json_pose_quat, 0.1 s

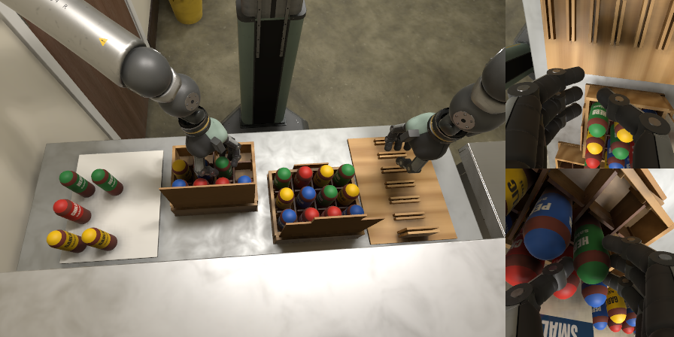R 472 -187 115, 17 24 -96, -70 72 5, 36, tips 0 -25 145, 23 22 146, 0 28 147, -23 20 146. L 500 229 171, -16 0 -99, 99 -2 -16, 15, tips 0 17 145, 23 -15 146, 0 -15 146, -23 -15 146. Base. Camera 767 -141 769, -39 4 -92, 8 100 1
{"right": {"position": [0.472, -0.187, 0.115], "rotation": [0.123, -0.369, 0.918, 0.079], "gripper": 0.036, "thumb": [0.000, -0.025, 0.145], "index": [0.023, 0.022, 0.146], "middle": [0.000, 0.028, 0.147], "ring": [-0.023, 0.020, 0.146]}, "left": {"position": [0.500, 0.229, 0.171], "rotation": [0.055, -0.713, -0.696, 0.055], "gripper": 0.015, "thumb": [0.000, 0.017, 0.145], "index": [0.023, -0.015, 0.146], "middle": [0.000, -0.015, 0.146], "ring": [-0.023, -0.015, 0.146]}, "base": [0.000, 0.000, 0.000]}

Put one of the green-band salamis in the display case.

{"right": {"position": [0.472, -0.187, 0.113], "rotation": [0.124, -0.369, 0.918, 0.079], "gripper": 0.021, "thumb": [0.000, -0.023, 0.145], "middle": [0.000, 0.022, 0.146]}, "left": {"position": [0.500, 0.230, 0.171], "middle": [0.000, -0.016, 0.146]}}
